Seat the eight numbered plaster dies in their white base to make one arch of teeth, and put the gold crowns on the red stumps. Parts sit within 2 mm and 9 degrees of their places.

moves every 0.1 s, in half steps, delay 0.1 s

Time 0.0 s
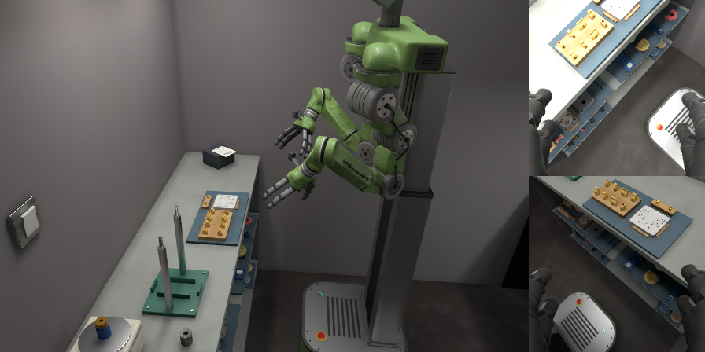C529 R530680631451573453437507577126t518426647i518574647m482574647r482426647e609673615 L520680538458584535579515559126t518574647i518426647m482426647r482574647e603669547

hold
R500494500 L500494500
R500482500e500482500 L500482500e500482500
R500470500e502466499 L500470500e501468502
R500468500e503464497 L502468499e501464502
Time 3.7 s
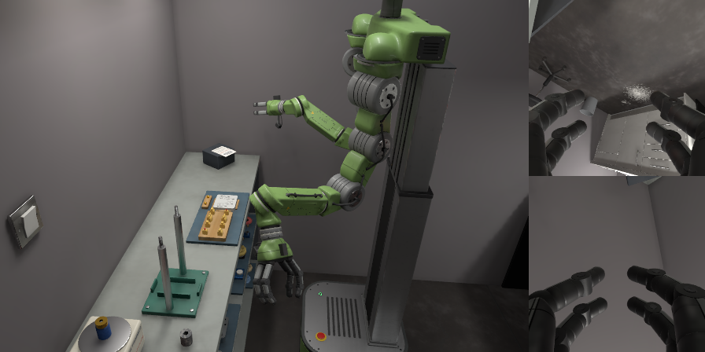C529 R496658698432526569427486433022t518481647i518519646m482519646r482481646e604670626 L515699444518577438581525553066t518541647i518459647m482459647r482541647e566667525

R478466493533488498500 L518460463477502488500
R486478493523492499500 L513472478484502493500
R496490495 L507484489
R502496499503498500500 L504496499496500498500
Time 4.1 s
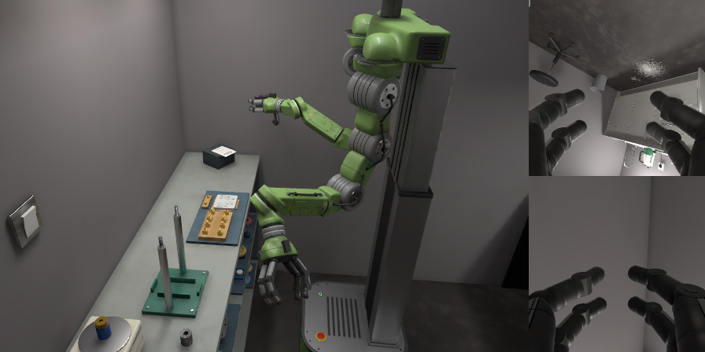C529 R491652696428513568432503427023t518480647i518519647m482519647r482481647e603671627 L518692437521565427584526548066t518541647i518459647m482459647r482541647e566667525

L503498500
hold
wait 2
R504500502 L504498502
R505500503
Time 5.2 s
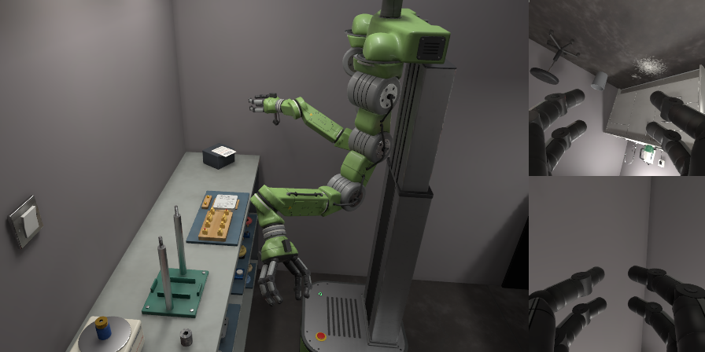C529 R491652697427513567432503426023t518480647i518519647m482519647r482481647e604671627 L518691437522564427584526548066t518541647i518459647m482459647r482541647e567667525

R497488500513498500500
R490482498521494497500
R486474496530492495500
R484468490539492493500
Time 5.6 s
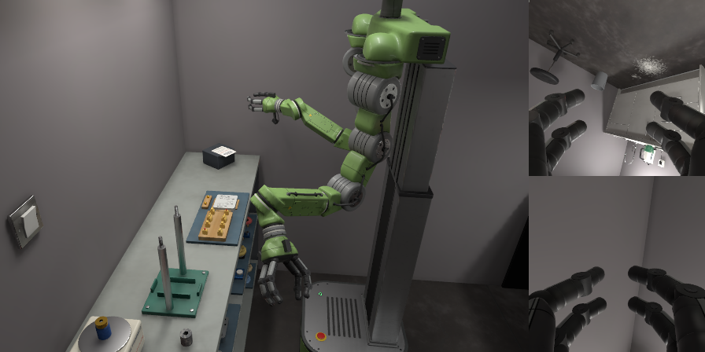C529 R489649696426506567434513426023t518480647i518519647m482519647r482481647e603671627 L518691437522564427584526548066t518541647i518459647m482459647r482541647e567667525

R477464483549490492500
R471460472557486493500
R466458458564484492500
R462462440572480489500
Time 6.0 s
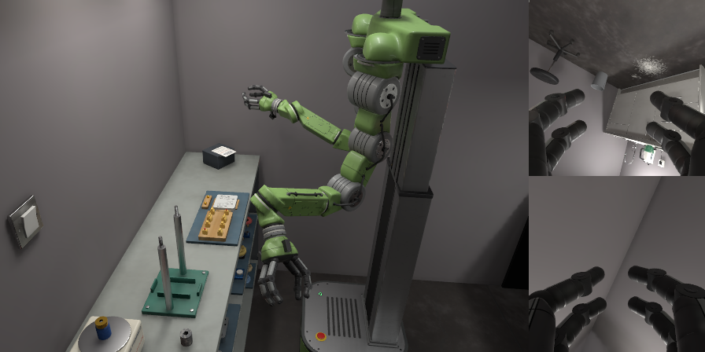C529 R484641692421490561441539430023t518480647i518519647m482519647r482481647e602671628 L518691437522564427584526548066t518541647i518459647m482459647r482541647e567667525

R458466423579478488500
R456472403584474491500
R458482380590470491500
R461496359594466490500
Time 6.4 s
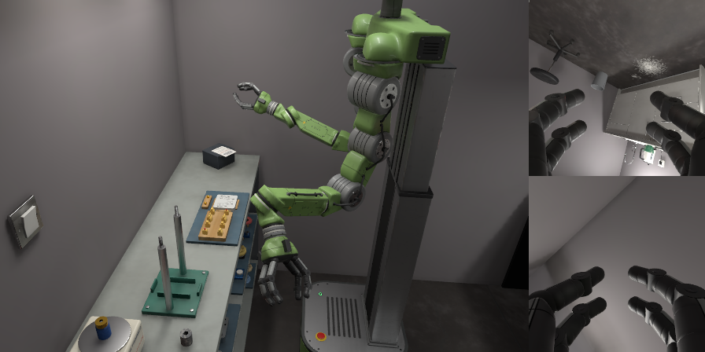C529 R474633673411467531456581461023t518480647i518519647m482519647r482480647e601671629 L518691437522564427584526548066t518541647i518459647m482459647r482541647e567667525

R470514342597462493500
R480530330601458498500
R495546322603454504500
R512562324600450506500
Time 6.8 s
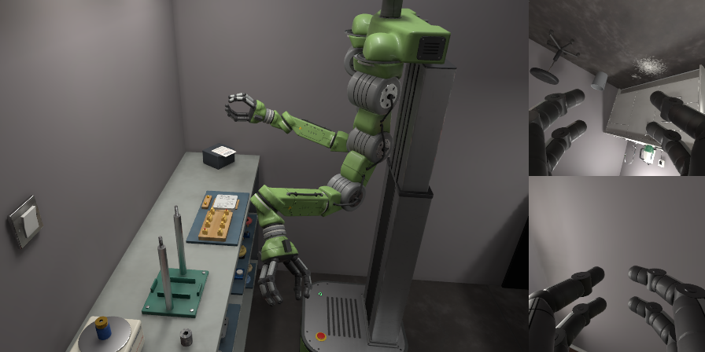C529 R467637637408466481463592515023t518480647i518519647m482519647r482480647e599671630 L518691437522564427584526548066t518541647i518459647m482459647r482541647e567667525

R530578332598446510500
R546592348595444513500
R559602366591442517500
R570608388584440518500
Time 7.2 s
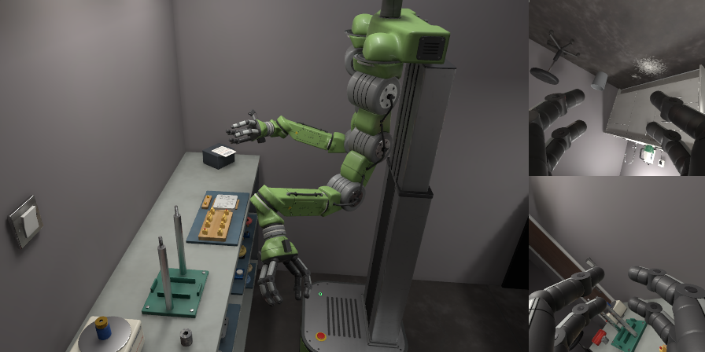C529 R474655601426490433443561554023t518480647i518519647m482519647r482480647e597671631 L518691437522564427584526548066t518541647i518459647m482459647r482541647e567667525

R576608414578440517500
R577604436570442517500
R574596457561444516500
R570588474553448513500
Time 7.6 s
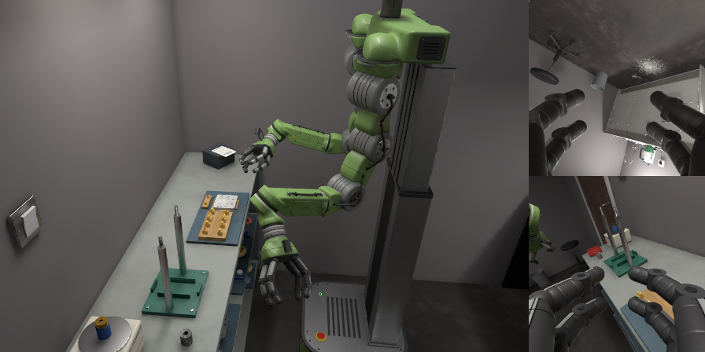C529 R491678584458525413415523548023t518480647i518519647m482519647r482480647e594671632 L518691437522564427584526548066t518541647i518459647m482459647r482541647e567667525

R563574488544452512500
R556562497538458510500
R545548503531466508500
R534536505522474505500
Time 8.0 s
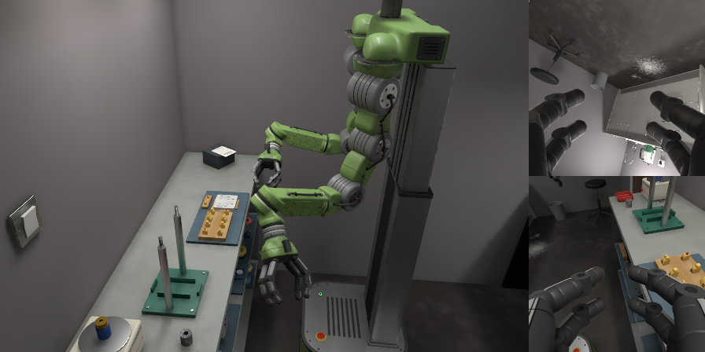C529 R504695581482549415403504522023t518480647i518519647m482519647r482480647e592671632 L518691437522564427584526548066t518541647i518459647m482459647r482541647e567667525

R524524506515480503500
R514512504
R507504502503496500500
R503500500
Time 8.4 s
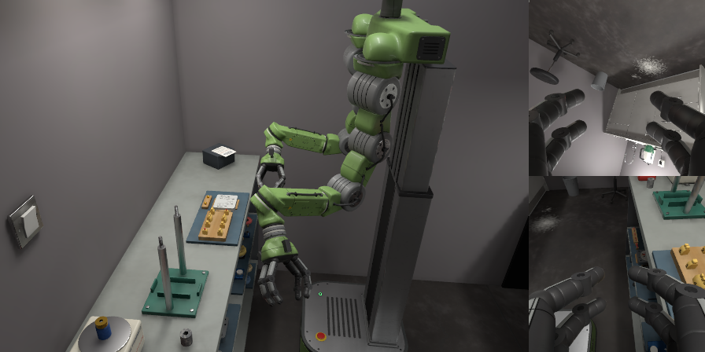C529 R508699582491557418401500511023t518480647i518519647m482519647r482480647e591671632 L518691437522564427584526548066t518541647i518459647m482459647r482541647e567667525

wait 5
R501498502
hold
hold
hold
B504504501
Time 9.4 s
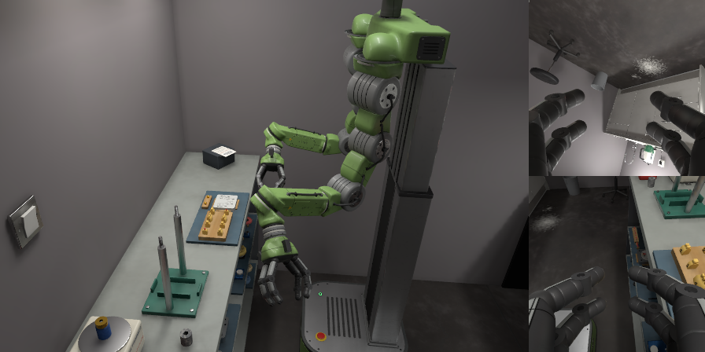C529 R508699582491557418401500511023t518480647i518519647m482519647r482480647e590671632 L518691437522564427584526548066t518541647i518459647m482459647r482541647e567667525

B514514502
B526525504
B533533505
B535535506
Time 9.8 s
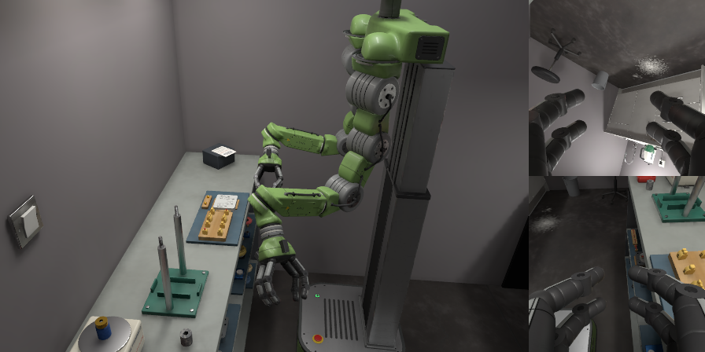C529 R504699578491557418401500510023t518480647i518519647m482519647r482480647e584671628 L515690433522564426583527548066t518541647i518459647m482459647r482541647e561667520

B531531505
R503498500 B522521504
hold
hold
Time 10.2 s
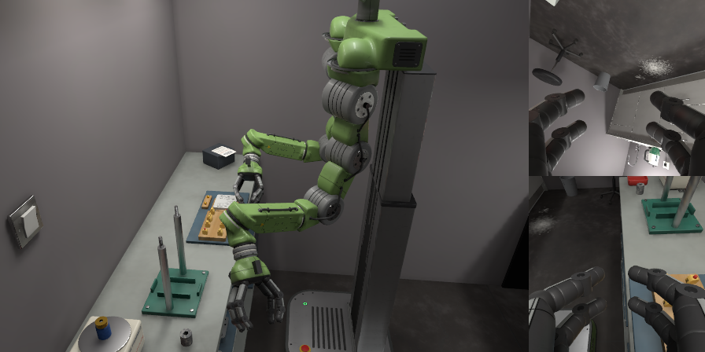C529 R486700562493558419400501509023t518480647i518520647m482519647r482480647e569671616 L499693418524565428583525550066t518541647i518459647m482459647r482541647e548667508

hold
hold
hold
hold
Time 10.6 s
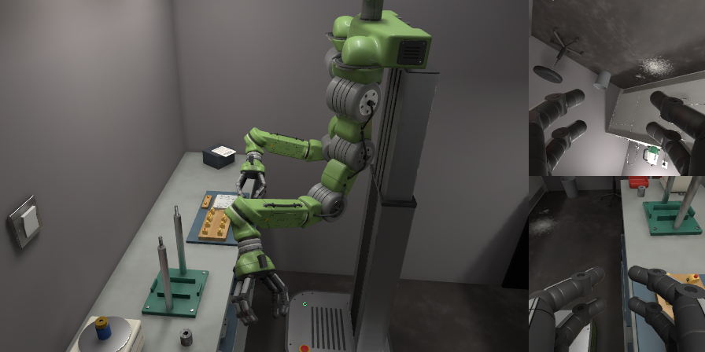C529 R490699565493557418400500509023t518480647i518519647m482519647r482480647e570671616 L503690421523564427583527550066t518541647i518459647m482459647r482541647e548667509

hold
hold
hold
hold
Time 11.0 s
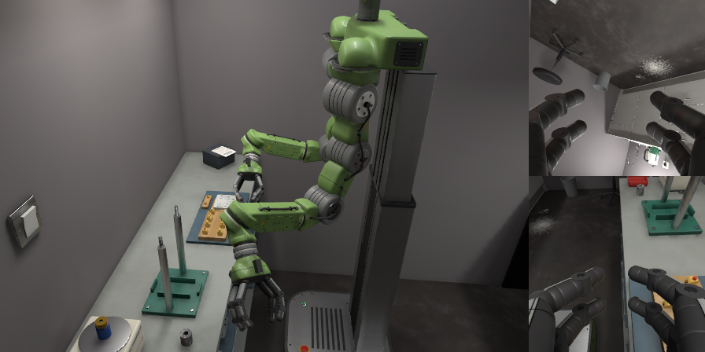C529 R487700563493557418400501509023t518480647i518519647m482519647r482480647e569671616 L500692419524565427583526550066t518541647i518459647m482459647r482541647e548667508

R501498502
R486504496
R469508492
R447512487
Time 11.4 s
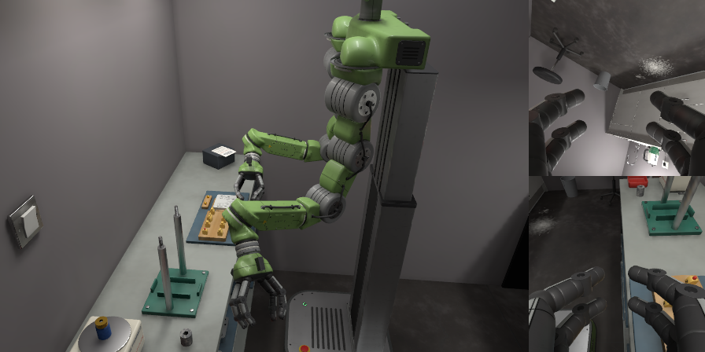C529 R487700564493557418400500509023t518480647i518519647m482519647r482480647e568671616 L501691419523564427583526550066t518541647i518459647m482459647r482541647e548667508

R432516485
R425516483
R428516483
R443512488
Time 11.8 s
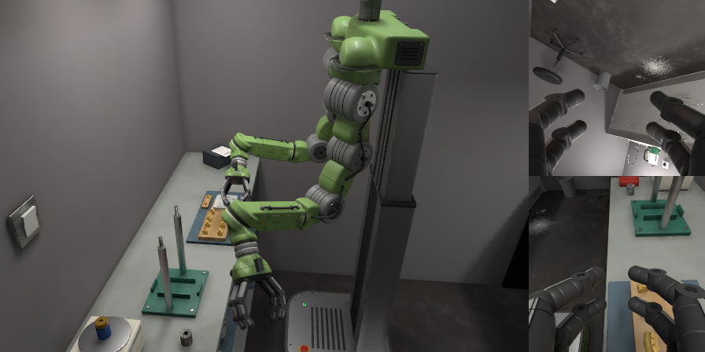C529 R473703560494557418400501508023t518480647i518520647m482519647r482480647e555670615 L501691419523564427583526550066t518541647i518459647m482459647r482541647e548667508

R462508493
R482504497
hold
R501498502
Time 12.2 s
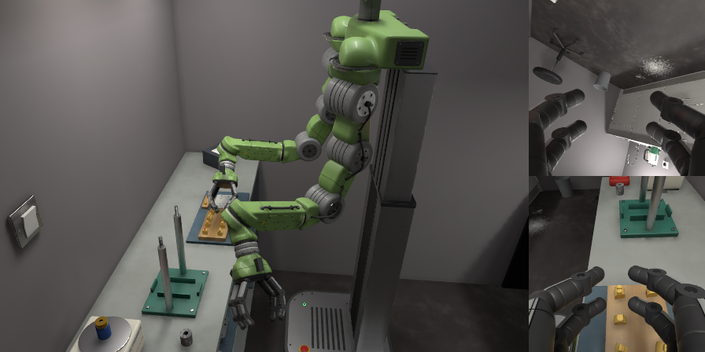C529 R464705558494557418400501508023t518480647i518519647m482519647r482480647e546668614 L501691419523564427583526550066t518541647i518459647m482459647r482541647e548667508

hold
hold
R501504502
R500510503
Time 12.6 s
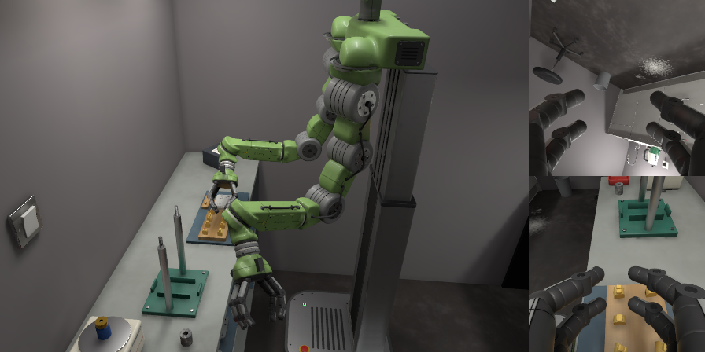C529 R464705558493557418400500509023t518480647i518519647m482519647r482480647e546668614 L501691419523564427583526550066t518541647i518459647m482459647r482541647e548667508

R500518503
R501524504501500502500
R501532504
R501536504
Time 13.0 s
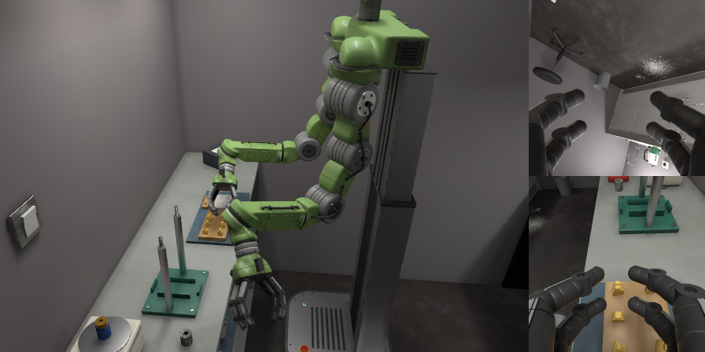C529 R464708558493557418400500509023t518480647i518519647m482519647r482480647e545668614 L501691419523564427583526550066t518541647i518459647m482459647r482541647e548667508

R503540503
R501536502
R501530502
R501522502t500503500i500497500m500497500r500503500
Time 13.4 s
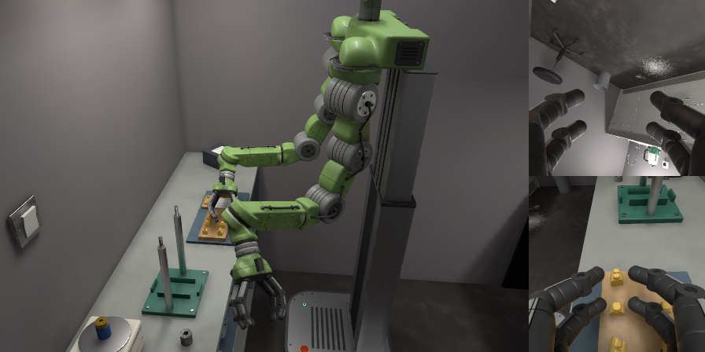C529 R464716559493558419400500509023t518480647i518519647m482519647r482480647e544668614 L501691419523564427583526550066t518541647i518459647m482459647r482541647e548667508

R501514502t500505500i500495500m500495500r500505500
Rt500505500
R504502502t500505500i500495500m500495500r500505500
Rt500505500i500495500m500495500r500501500
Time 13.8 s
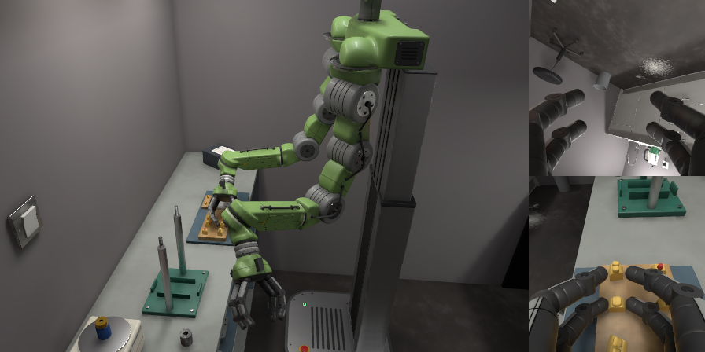C529 R463721559493558419400500509016t518484647i518517647m482517647r482483647e543668614 L501691419523564427583526550066t518541647i518459647m482459647r482541647e548667508

R501500502t500505500i500495500m500499500r500500499
Rt500505500i500495500m500500499r500500499
Rt500505500i500495500
Rt500505500i500495500
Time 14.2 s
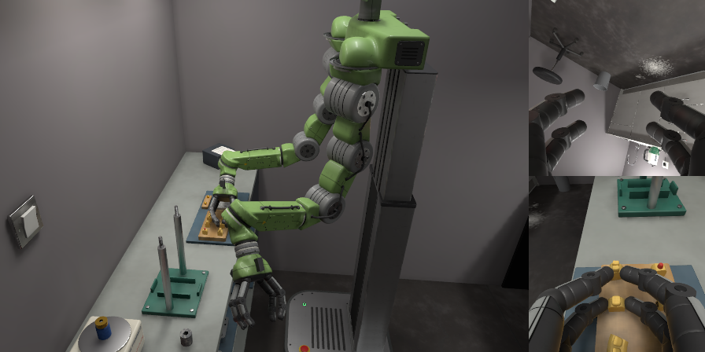C529 R464721559493558419400500509004t518491647i518510647m482515647r482483647e544668614 L501691419523564427583526550066t518541647i518459647m482459647r482541647e548667508

Rt500502500i500497500m500499500
Rt500502498i500495497m500494498r500505498
Rt500502498i500496497
Rt500503498i500495497m500493498r500506498
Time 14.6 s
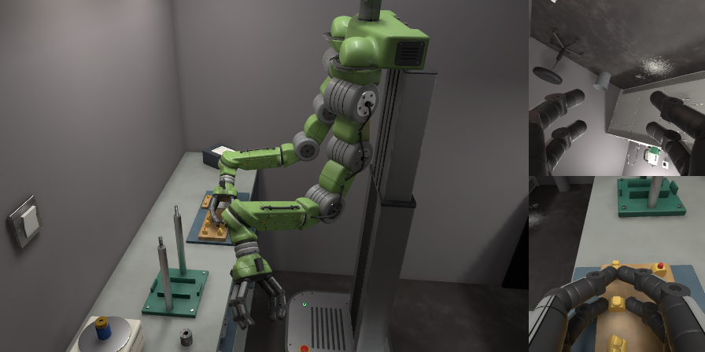C529 R464721559493558419400500509000t518494647i518507647m482515647r482484646e544668614 L501691419523564427583526550066t518541647i518459647m482459647r482541647e548667508

Rr500506499
Ri500495499
hold
Rt500503499
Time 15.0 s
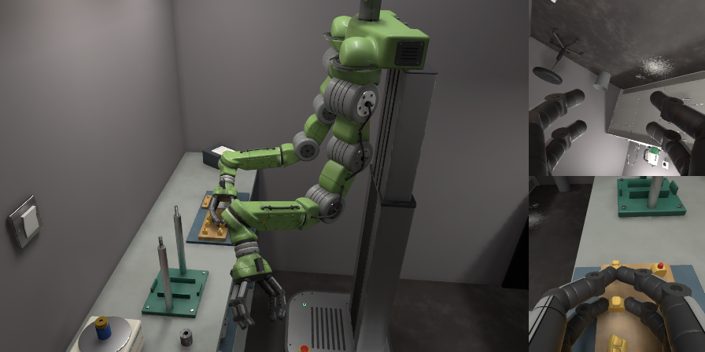C529 R463721559493558419400500509000t518494646i518507646m482514646r482484646e544668614 L501691419523564427583526550066t518541647i518459647m482459647r482541647e548667508

hold
R503494500
R503488500
R501480502
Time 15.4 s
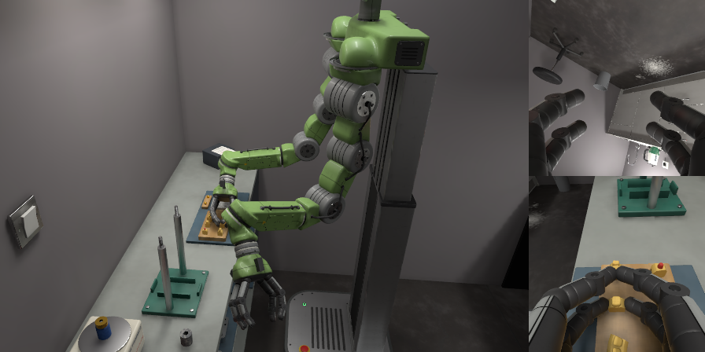C529 R464720559493558419400500509000t518494646i518506646m482514646r482484647e544668614 L501691419523564427583526550066t518541647i518459647m482459647r482541647e548667508

R501474502
R501466507500506500500
R502464514500516500500
R499466527498528501500t500503499i500496498
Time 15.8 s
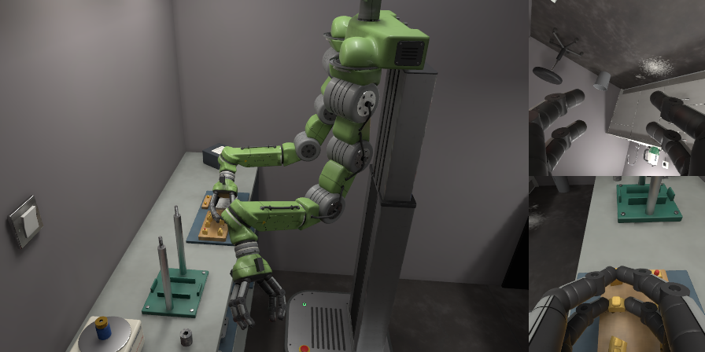C529 R463716559492558419400500509000t518494646i518506646m482514646r482484647e545669615 L501691419523564427583526550066t518541647i518459647m482459647r482541647e548667508

R496472535498538501500
R495482544498548501500
R495488549500556500500
R496494554500560500500
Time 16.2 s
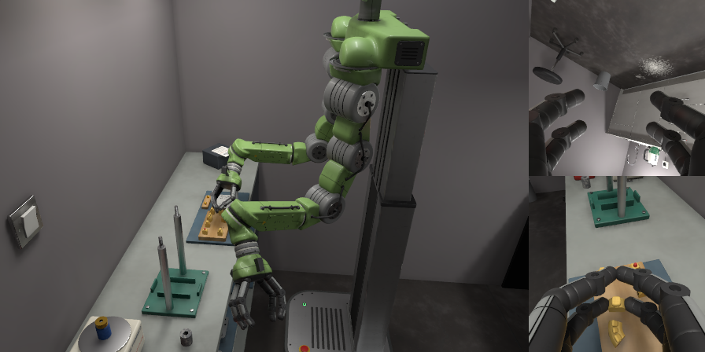C529 R462710566470558424407499536000t518494646i518506646m482514646r482484647e558671616 L501691419523564427583526550066t518541647i518459647m482459647r482541647e548667508

R493496553498562501500i500496498
R493500553498562501500
R493502553501562502500t500502499
R493502553501562502500
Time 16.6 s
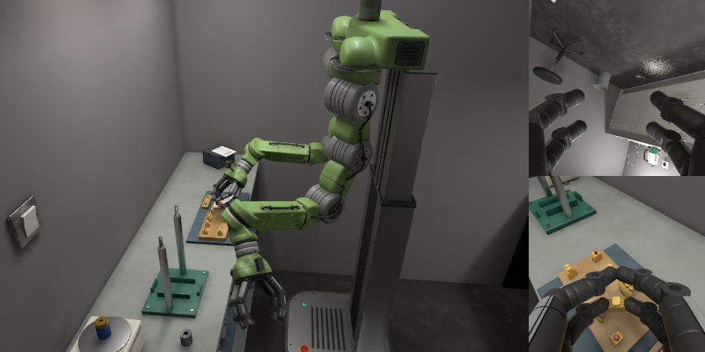C529 R460709576444558440427500568000t518494646i518506646m482514646r482484647e573671616 L501691419523564427583526550066t518541647i518459647m482459647r482541647e548667508

R493500553501564502500i500497498
R493498553501564502500
R493498551501562502500
R493500548501556502500
